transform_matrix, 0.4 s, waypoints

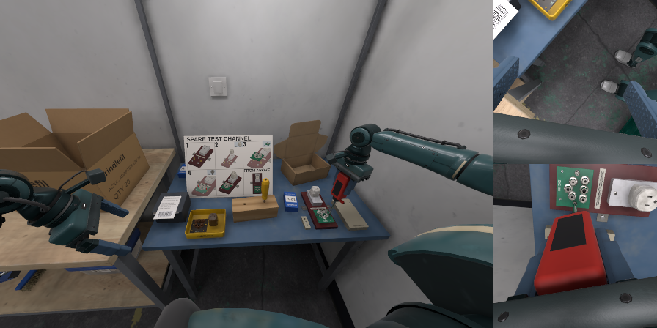R 407 -506 988, -2 0 -100, 100 2 -2, 42. L 431 184 1042, 10 -44 -89, -97 -22 0, 110. Camera 110 -27 1414, 76 -27 -59, -33 -94 0
right matrix: -0.018 1.000 -0.016 0.407 1.000 0.018 0.004 -0.506 0.004 -0.016 -1.000 0.988; gripper: 0.042
left matrix: 0.200 -0.975 0.097 0.431 -0.869 -0.222 -0.442 0.184 0.452 0.004 -0.892 1.042; gripper: 0.110

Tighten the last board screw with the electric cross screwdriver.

right matrix: -0.023 1.000 -0.017 0.407 1.000 0.023 0.006 -0.506 0.007 -0.017 -1.000 0.975; gripper: 0.032
left matrix: 0.200 -0.975 0.096 0.432 -0.870 -0.222 -0.440 0.182 0.451 0.005 -0.893 1.042
